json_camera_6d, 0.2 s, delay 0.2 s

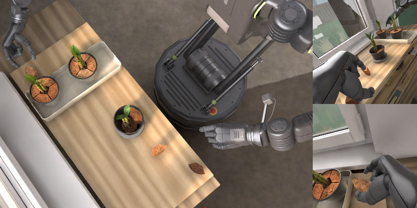R -474 -156 1228, 39 82 42, -90 44 -3, 32, tips 15 14 125, 15 79 125, 6 43 74, -10 40 66, -21 39 60. L 176 80 1085, -37 3 93, 93 -4 37, 32, tips 15 -14 124, 15 -79 126, 6 -43 74, -10 -40 66, -22 -39 60. Base. Camera 1239, 0 -29 -96
{"right": {"position": [-0.474, -0.156, 1.228], "rotation": [0.210, 0.369, -0.905, -0.895, 0.445, -0.026], "gripper": 0.032, "thumb": [0.015, 0.014, 0.125], "index": [0.015, 0.079, 0.125], "middle": [0.006, 0.043, 0.074], "ring": [-0.010, 0.040, 0.066], "little": [-0.021, 0.039, 0.060]}, "left": {"position": [0.176, 0.080, 1.085], "rotation": [-0.046, -0.999, 0.018, 0.929, -0.036, 0.369], "gripper": 0.032, "thumb": [0.015, -0.014, 0.124], "index": [0.015, -0.079, 0.126], "middle": [0.006, -0.043, 0.074], "ring": [-0.010, -0.040, 0.066], "little": [-0.022, -0.039, 0.060]}, "base": [0.000, 0.000, 0.000]}

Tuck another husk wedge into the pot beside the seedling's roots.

{"right": {"position": [-0.474, -0.156, 1.228], "rotation": [0.210, 0.370, -0.905, -0.895, 0.445, -0.026], "gripper": 0.032, "thumb": [0.015, 0.014, 0.125], "index": [0.015, 0.079, 0.125], "middle": [0.006, 0.043, 0.074], "ring": [-0.010, 0.040, 0.066], "little": [-0.021, 0.039, 0.060]}, "left": {"position": [0.176, 0.091, 1.090], "rotation": [-0.150, -0.985, -0.079, 0.913, -0.169, 0.370], "gripper": 0.032, "thumb": [0.015, -0.015, 0.125], "index": [0.015, -0.079, 0.126], "middle": [0.006, -0.043, 0.074], "ring": [-0.010, -0.040, 0.066], "little": [-0.021, -0.039, 0.060]}, "base": [0.000, 0.000, 0.000]}
